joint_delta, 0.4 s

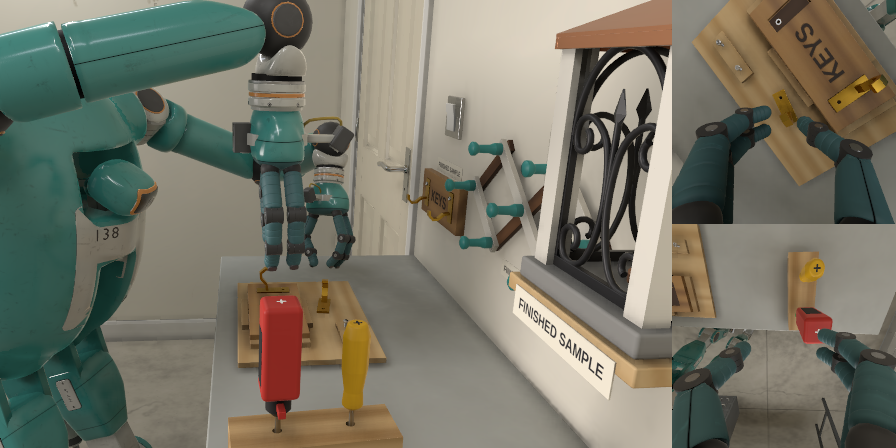R joints 98 65 -63 80 -82 104 -81, 533 -277 276, 1 0 -100, 50 -87 1, 74, tips 0 -46 146, 12 45 146, -12 45 147. L joints 51 54 -27 108 -101 95 -147, 460 192 105, 7 -32 -95, -95 27 -16, 28, tips 0 23 146, 12 -22 147, -12 -22 147. Torso joints 473. Base. Camera 758 -889 471, -24 94 -25, 96 26 4

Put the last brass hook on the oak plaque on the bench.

R480498485413473496421501t500500500i500500500m500500500 L500500500500500500500499t500500500i500500500m500500500 B500500500
